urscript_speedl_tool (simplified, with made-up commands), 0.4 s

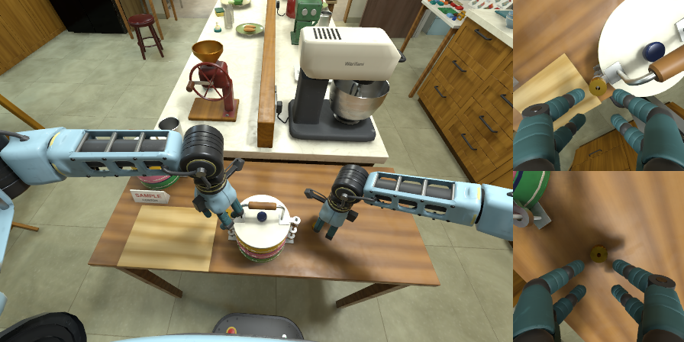R 211 631 272, 0 100 -1, 54 1 84, 34, tips 19 -25 131, 19 25 131, -19 25 131, -19 -25 131. L -87 485 238, 0 100 0, 80 0 -61, 33, tips 19 25 131, 19 -25 131, -19 -25 131, -19 25 131. Base. Head 4 53. Camera 683, 0 80 60, 100 0 0

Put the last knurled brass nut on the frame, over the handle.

right: speedl(in_tool([0.003, -0.001, 0.001, 0.00, 0.00, 0.00]), a=5)
right: rq_move(178)
right: set_thumb([0.000, 0.000, 0.000])
right: set_index([0.000, 0.000, 0.000])
right: set_middle([0.000, 0.000, 0.000])
right: set_ring([0.000, 0.000, 0.000])
left: speedl(in_tool([-0.001, -0.002, 0.001, 0.00, 0.00, 0.00]), a=5)
left: rq_move(178)
left: set_thumb([0.000, 0.000, 0.000])
left: set_index([0.000, 0.000, 0.000])
left: set_middle([0.000, 0.000, 0.000])
left: set_ring([0.000, 0.000, 0.000])
set_base([0.000, 0.000, 0.000])
set_head([0.00, 0.00])
